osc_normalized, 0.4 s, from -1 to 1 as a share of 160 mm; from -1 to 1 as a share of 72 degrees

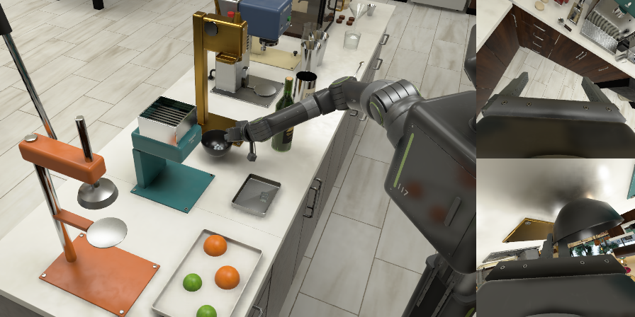R 311 -747 967, 26 -74 -62, 96 13 24, 9. L 457 625 1477, 47 48 -74, 86 -45 25, 110. Camera 770 475 1972, -29 -71 -65, -94 35 3

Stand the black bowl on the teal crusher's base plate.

[0.415, 0.330, 0.006, -0.005, 0.003, 0.043, 0.99, 0.003, 0.005, -0.003, 0.000, 0.000, 0.000, -1.00]
